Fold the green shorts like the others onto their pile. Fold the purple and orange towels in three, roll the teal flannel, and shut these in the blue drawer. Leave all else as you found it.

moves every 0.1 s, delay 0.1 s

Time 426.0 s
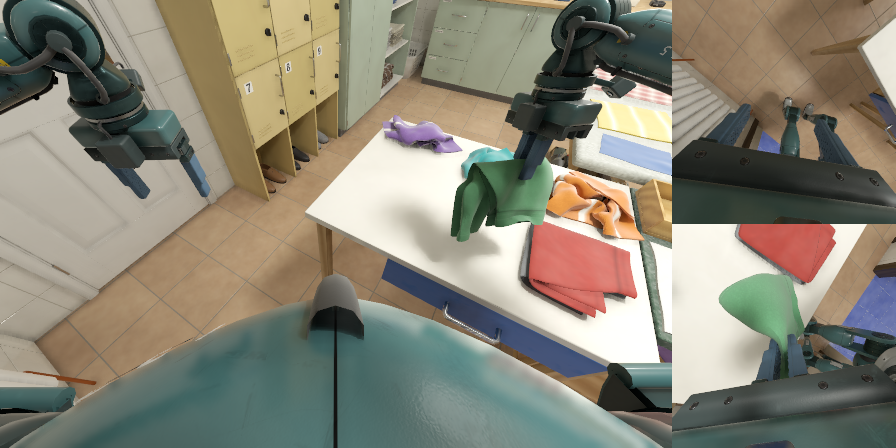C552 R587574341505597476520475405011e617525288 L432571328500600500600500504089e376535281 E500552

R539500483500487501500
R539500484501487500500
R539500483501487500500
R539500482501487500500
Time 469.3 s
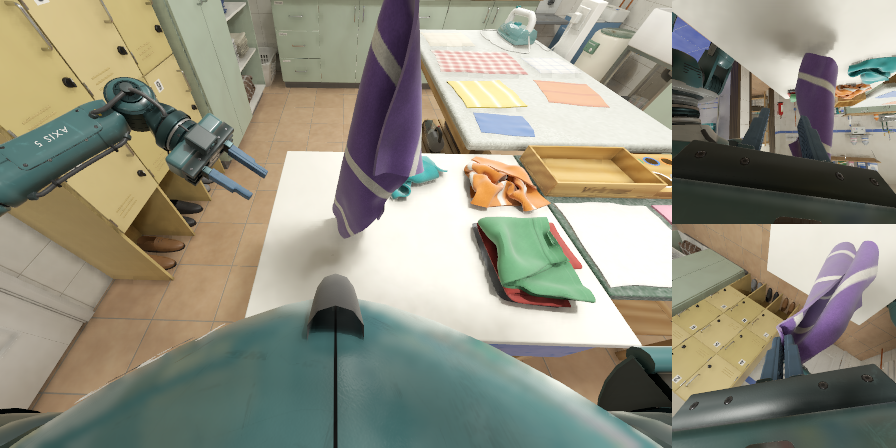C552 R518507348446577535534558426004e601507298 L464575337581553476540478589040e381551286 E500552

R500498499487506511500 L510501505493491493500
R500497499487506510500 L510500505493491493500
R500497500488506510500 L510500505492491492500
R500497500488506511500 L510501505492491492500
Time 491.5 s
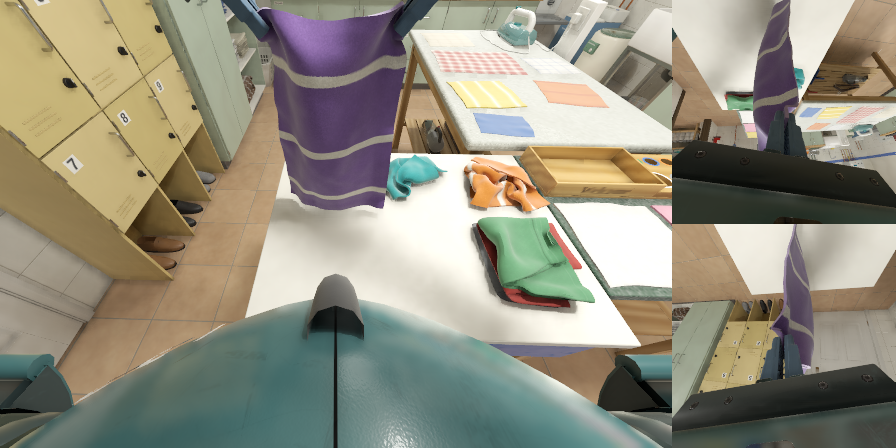C552 R522524365445580523497525403004e597514303 L473525366557580519503475597003e400512302 E500552

hold
hold
hold
hold
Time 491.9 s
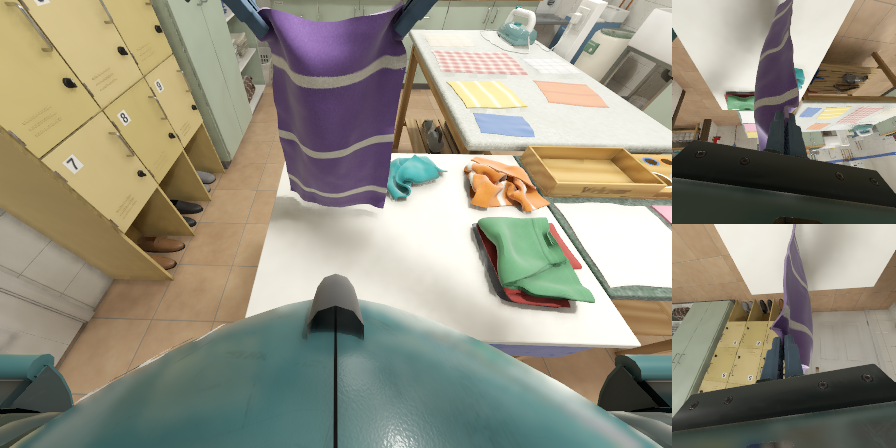C552 R522524365445580523497525403004e597514303 L473525366557580519503475597003e400512302 E500552

hold
hold
hold
hold
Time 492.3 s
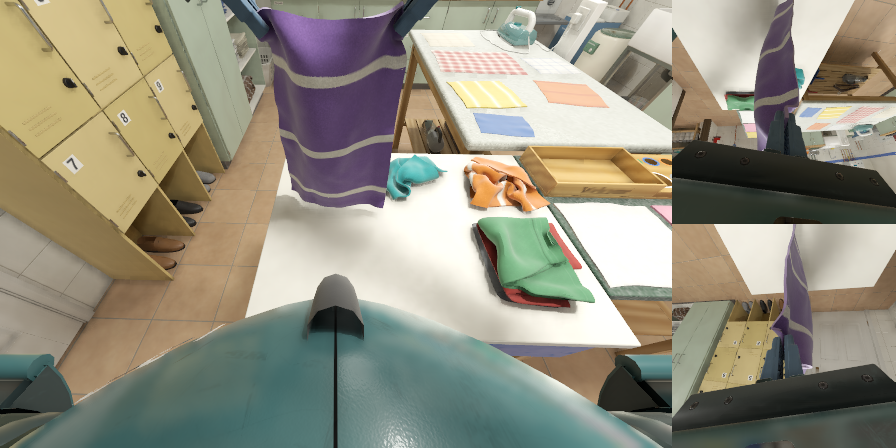C552 R522524365445580523497525403004e597514303 L473525366557580519503475597003e400512302 E500552

hold
hold
hold
hold
hold
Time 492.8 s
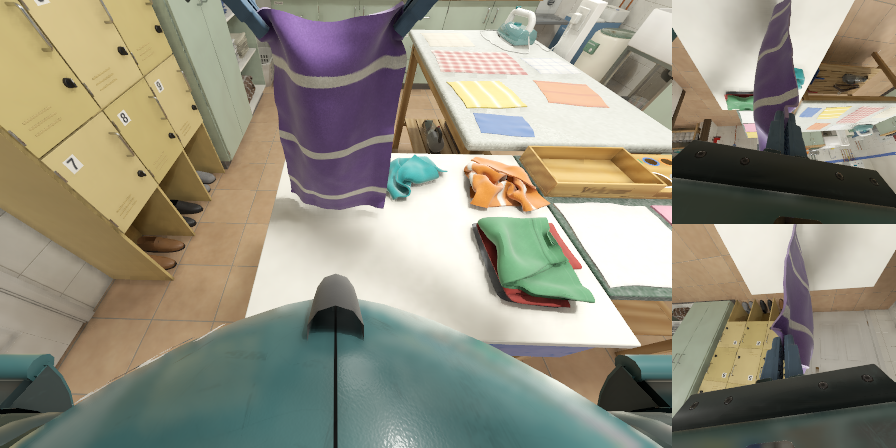C552 R522524365445580523497525403004e597514303 L473525366557580519503475597003e400512302 E500552

hold
hold
hold
hold
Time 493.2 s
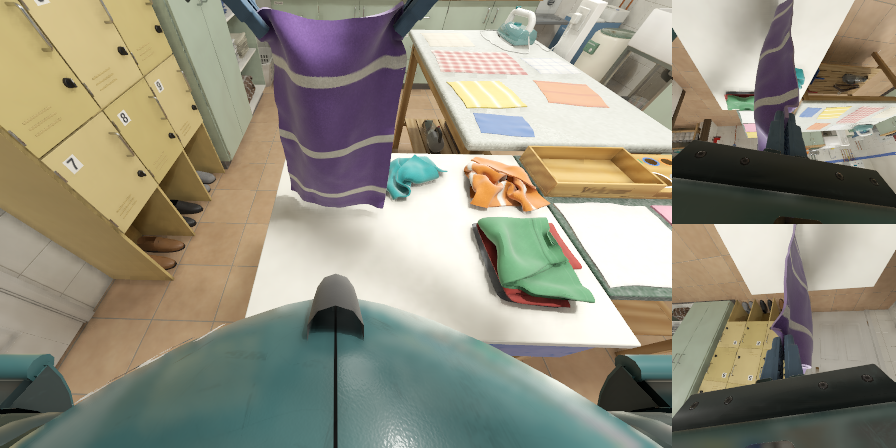C552 R522524365445580523497525403004e597514303 L473525366557580519503475597003e400512302 E500552

hold
hold
hold
hold
hold
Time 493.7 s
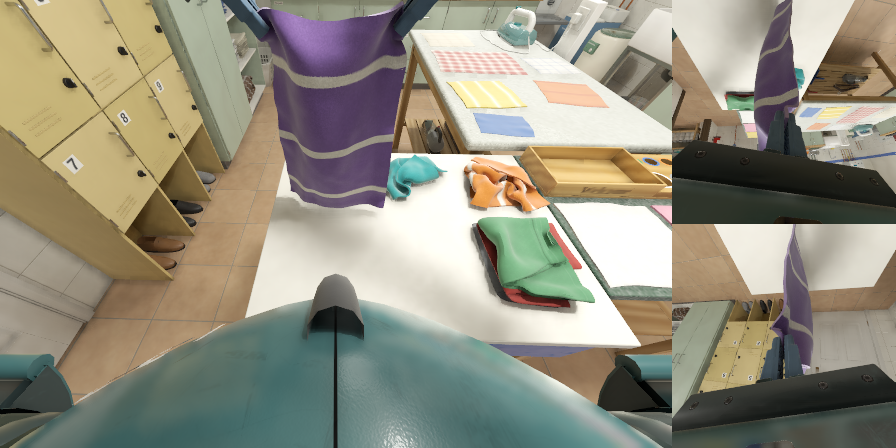C552 R522524365445580523497525403004e597514303 L473525366557580519503475597003e400512302 E500552

hold
R501500508501500498500 L499500509502499502500
R503501516503501496500 L498500518504498503500
R504502524506502494500 L498502525507498505500
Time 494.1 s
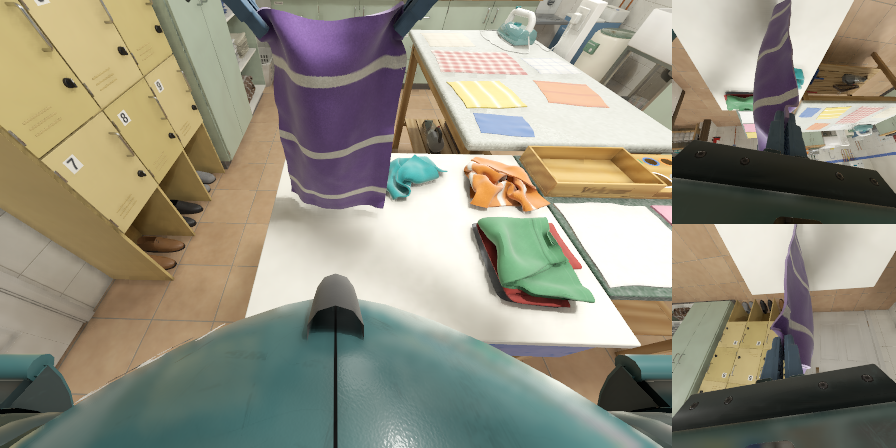C552 R523524366445580523497526403004e597513303 L472525367556580520503474597003e400512302 E500552

R505503528508503492500e488490503 L497503528509497507500
R505504526510504491500e490492503 L497503526511496509500
R505506520511504490500e494495502 L497505521511496510500
R504510509508503492500e501498499 L497509510509497508500
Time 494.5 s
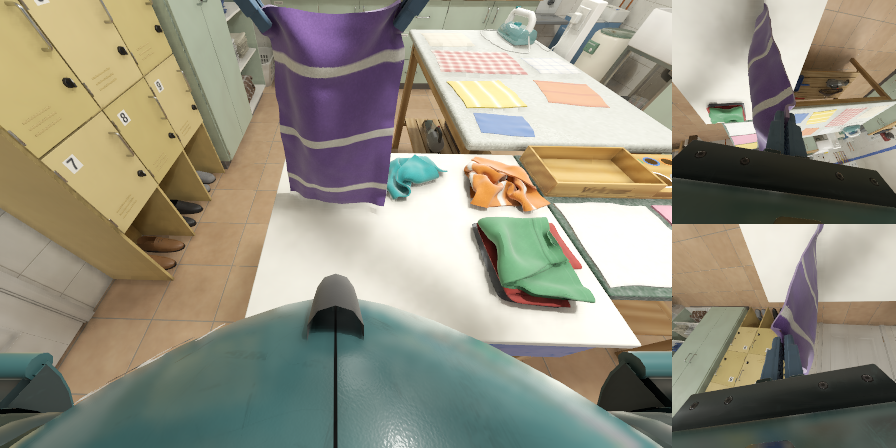C552 R525526376455583533497535407004e592510305 L471526378547582531502464593003e406510305 E500552

R502514498505502494500 L498514498505498506500
R500521487502502496500 L498521487502498504500
R500526480500502497500 L499527479500498503500
R500528476499501497500 L499528475499499502500
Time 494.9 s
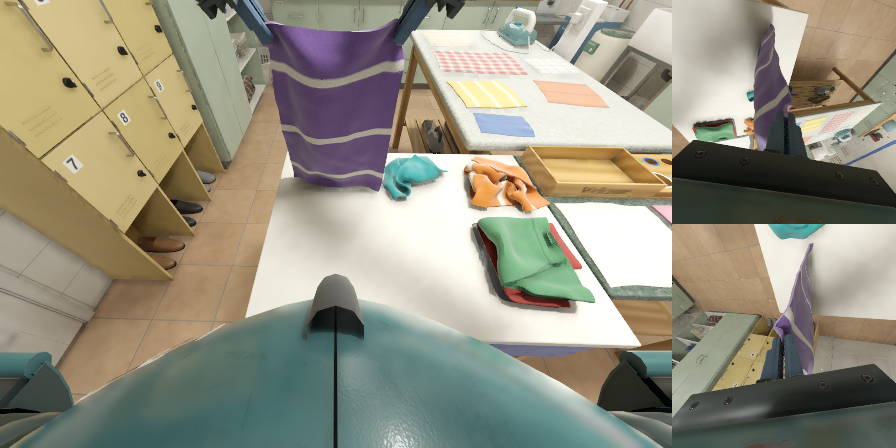C552 R525531376464584541497543410004e594511304 L470531378538584539503456590003e403511303 E500552

R500525475498501498500 L499525474499499502500
R499522474497501498500 L499522474497499502500
R499520474496501498500 L499520474496500502500
R499519473496500498500 L499518473495500501500
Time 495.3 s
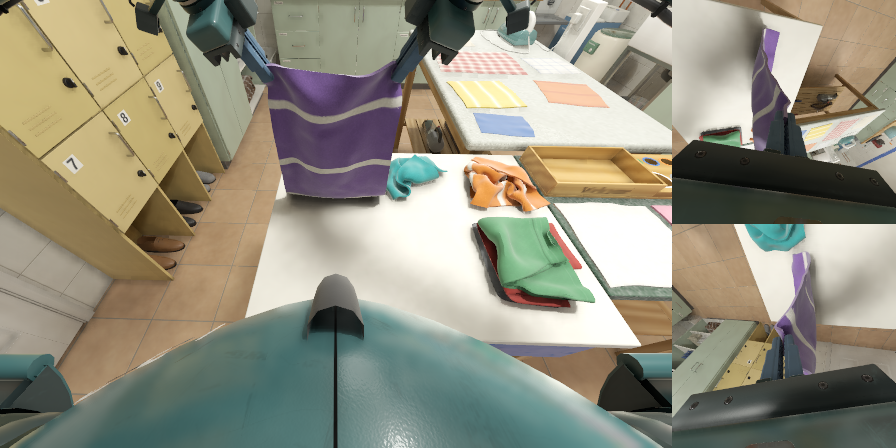C552 R525542366467586540497541409004e600514301 L470542368535585539502458591003e396514299 E500552

R500518472495500499500 L499517472495500501500
R500517471495500499500 L499516471496500502500e490500491
R500516471495501499500 L499516470496499502500
R499517471495500498500 L499517470495499502500
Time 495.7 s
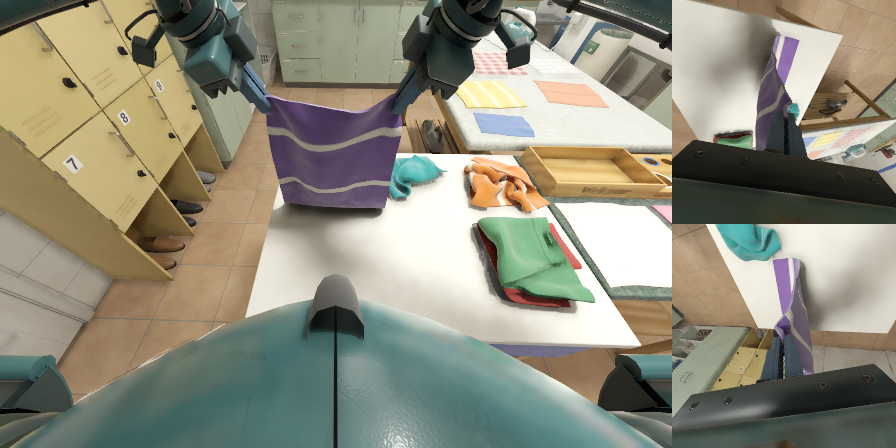C552 R525550354469589535497536407004e604516299 L470549356533588533503464593003e391516296 E500552

R499517471495500498500 L499518471495500501500
R499518472495500499500 L498518472495500501500
R500518473495500500500e507502494 L498518473494500501500
R500519473494500500500 L499519473494500501500
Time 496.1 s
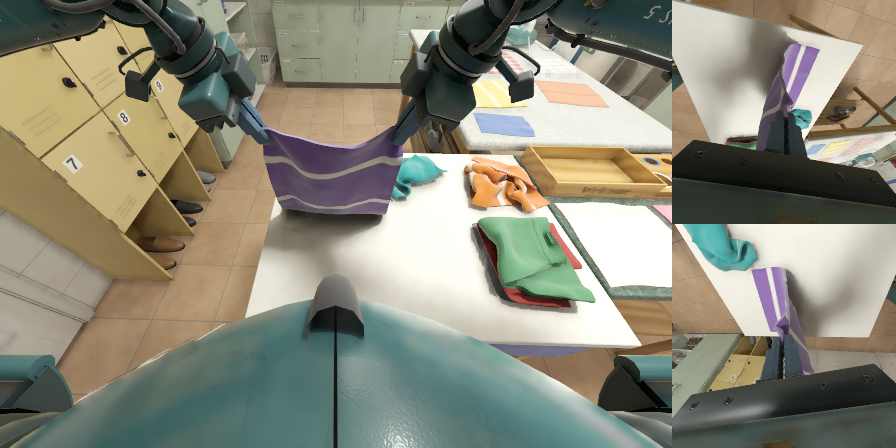C552 R524556342471591529497530405004e607518297 L469557344531591528503470595003e387517293 E500552

R499519473494500500500 L499520473494500500500
R499520473494500500500 L499519472494500500500
R499520473494500500500 L499519473494500500500
R500520473493500500500 L499519473494500501500
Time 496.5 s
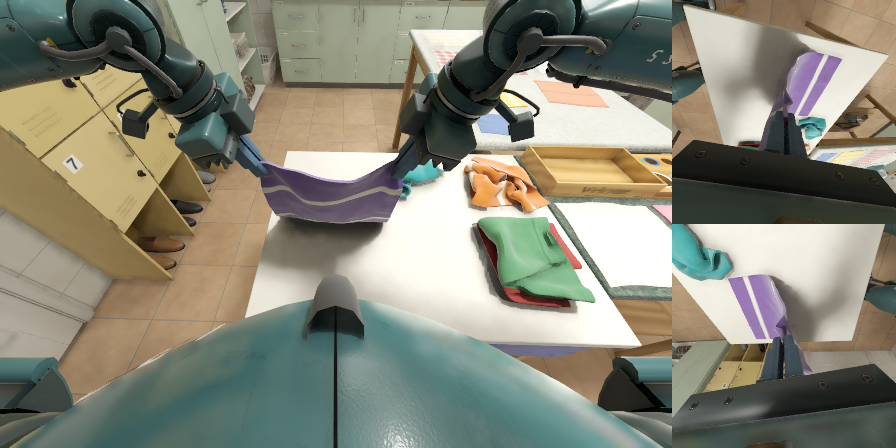C552 R524565331471593522497522403004e610519295 L469565333531593521503478597003e384520290 E500552

R500520474493500500500 L499520474494500500500e494504494
R499518476494500500500 L499519476494500500500
R499516478495500500500 L499516478495500500500
R500513483496500500500 L500513483496500500500
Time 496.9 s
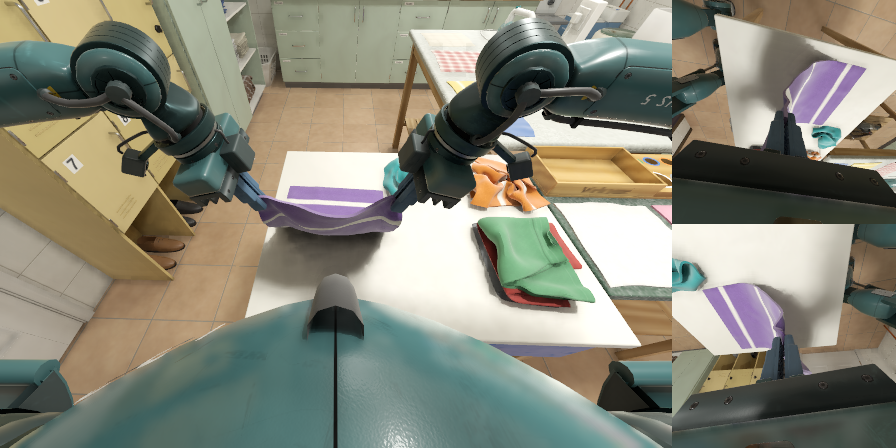C552 R524573320471595514497514401004e611523294 L468573322530594513503485599003e382522288 E500552

R500509488497500500500 L500509488497500500500
R500505494 L500505493
R500502498
hold
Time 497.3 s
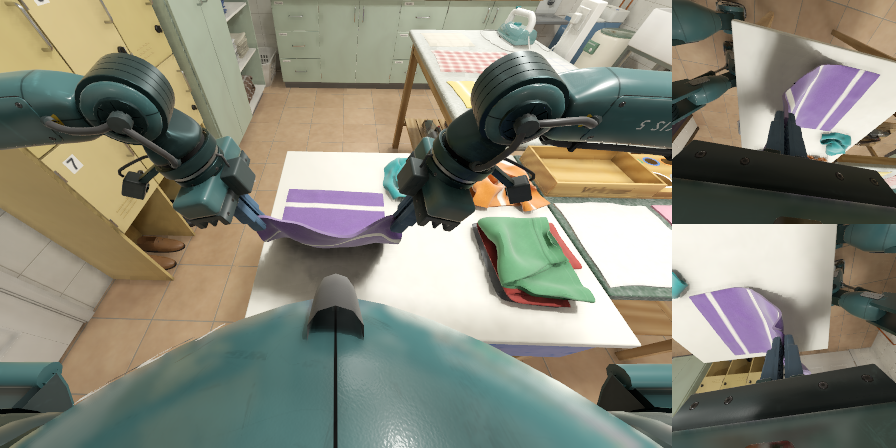C552 R523577314471595510497510401004e612525293 L468577316530595509503490599003e381524287 E500552

hold
hold
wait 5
R500502496498500500500 L499502497498500500500
R501505492496500500500 L499505493496500501500
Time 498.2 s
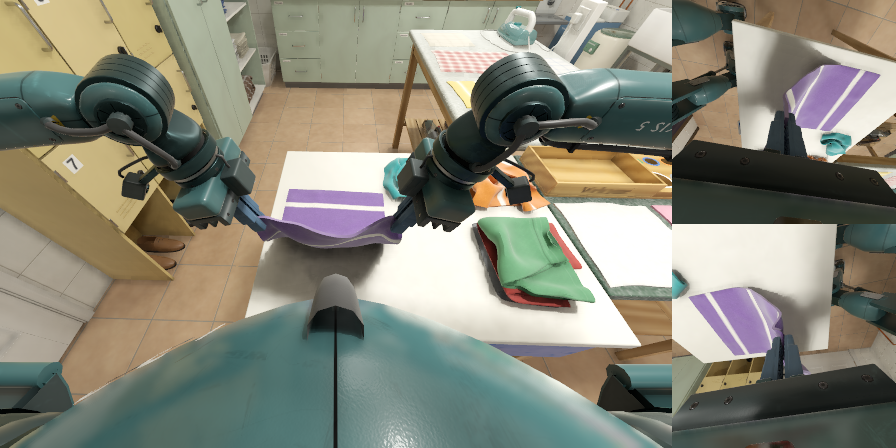C552 R523577314471595510497510401004e612525293 L468577316530595509503490599003e381524287 E500552

R502509488494500500500 L498509488494500501500
R502511485493500499500 L499511484492501501500
R502513481491500499500 L498513481490501501500
R502514479490500499500e500503500 L498514479490501502500
